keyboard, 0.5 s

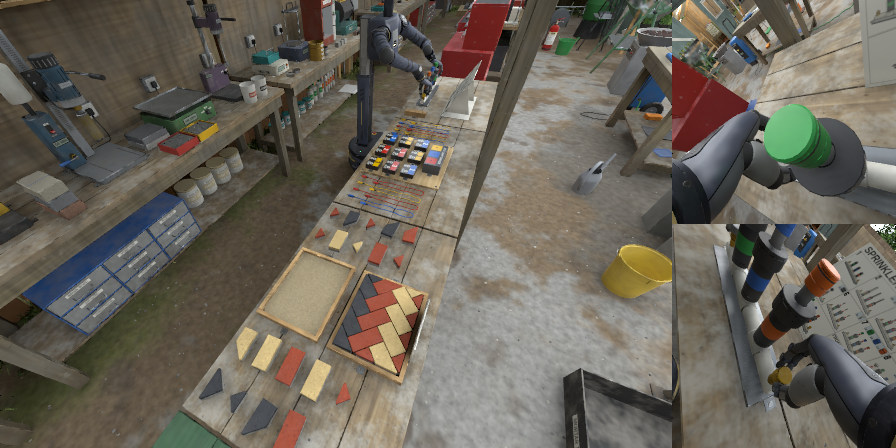R 621 885 2182, -1 100 0, 95 1 33, 21, tips 15 30 124, 24 65 125, 6 66 125, -10 40 61, -21 40 55. L 792 868 2521, 0 100 0, -98 0 -18, 39, tips 14 -19 125, 23 -73 125, 6 -73 125, -10 -40 62, -21 -39 56. Base. Camera 959, -4 72 69, 100 5 0

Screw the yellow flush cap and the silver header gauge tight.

R> d1 s1 e48 x15 thumb 0 2 -1 index 0 -1 0 middle 0 -1 0 ring 0 1 -3 little 0 1 -3 L> a1 f1 e48 x15 thumb 0 -6 -3 index 0 2 -1 middle 0 2 -1 ring 0 -1 -4 little -1 -1 -4
